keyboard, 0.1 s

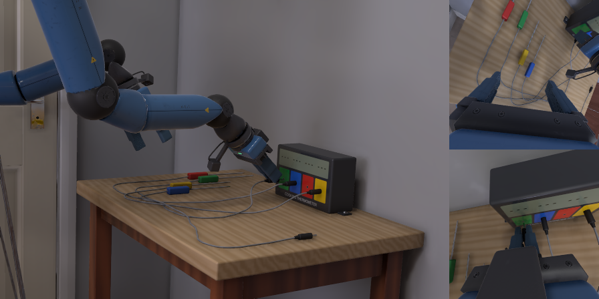R 129 325 1644, 62 69 37, 52 0 -86, 10. L -162 261 1673, 47 88 3, 66 -33 -67, 94. Base. Camera 384, 1 16 99, 100 -5 0

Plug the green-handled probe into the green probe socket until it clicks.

R> d4 r1 w2 l1 x10
